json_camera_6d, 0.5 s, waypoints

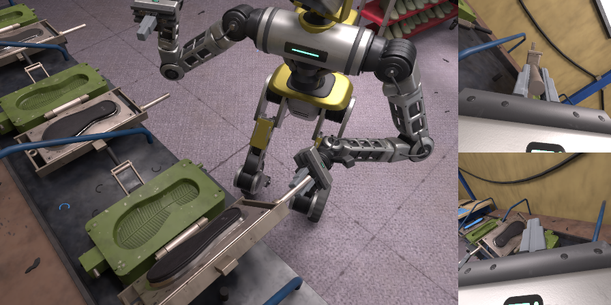R -208 -285 793, -21 80 -57, -98 -17 11, 0. L 167 89 810, -58 47 -67, -51 -85 -15, 18. Camera 876, 0 -64 -77
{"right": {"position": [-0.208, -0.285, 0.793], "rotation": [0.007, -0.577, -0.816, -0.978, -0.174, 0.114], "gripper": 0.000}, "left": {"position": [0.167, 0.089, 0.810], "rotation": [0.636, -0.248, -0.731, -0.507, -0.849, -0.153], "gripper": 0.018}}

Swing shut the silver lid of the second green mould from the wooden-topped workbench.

{"right": {"position": [-0.209, -0.287, 0.795], "rotation": [0.007, -0.580, -0.815, -0.978, -0.173, 0.115], "gripper": 0.000}, "left": {"position": [0.104, -0.004, 0.800], "rotation": [0.453, -0.584, -0.673, -0.640, -0.739, 0.211], "gripper": 0.001}}
